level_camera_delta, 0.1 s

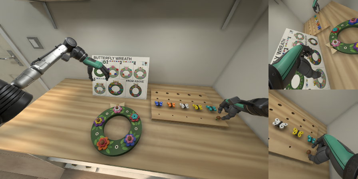R 468 410 289, -1 100 1, 29 -1 96, 15, tips 15 26 124, 16 68 125, 6 44 74, -10 40 66, -21 39 60. L -223 304 484, 0 100 0, -100 0 -9, 78, tips 15 0 124, 21 -93 125, 4 -93 125, -12 -93 122, -27 -91 108. Base. Head 3 32. Camera 482, 0 63 78, 100 1 0

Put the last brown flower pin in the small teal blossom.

R499508500500500500501t500500500i500500500m500500500r500500500l500500499 L500500500500500500501t500500500i500500500m500500500r500500500l499497498 B500500500
